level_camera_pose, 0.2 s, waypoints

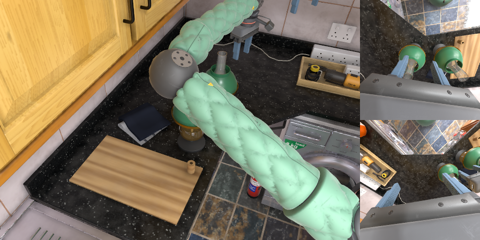R 460 475 1118, 0 100 0, -81 0 -59, 110. L 241 630 1046, 0 100 0, -70 0 -72, 58. Base. Camera 1027, 1 69 73, 100 -1 0
R615619529500600500419500441110 L560657511500600500430500428058 B500500500

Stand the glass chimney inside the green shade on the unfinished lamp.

R615619530 L564657505500600500430500428058
